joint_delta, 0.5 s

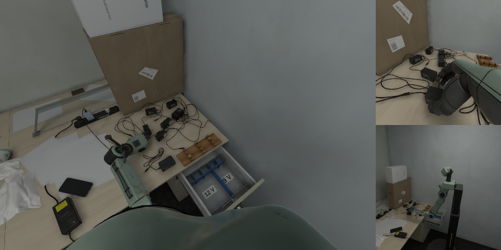R joints 1 14 85 -42 -71 106, 699 -143 236, 56 -5 -83, -4 -100 3, 62, tips 19 16 148, 30 97 150, 8 97 150, -13 48 80. Torso joints 642. Base. Head -39 50. Camera 90 -48 1040, 49 -40 -77, -63 -78 0

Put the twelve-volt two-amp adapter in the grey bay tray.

R511509438507544534501t500500500i500500500m500500500r500500500 B500500500
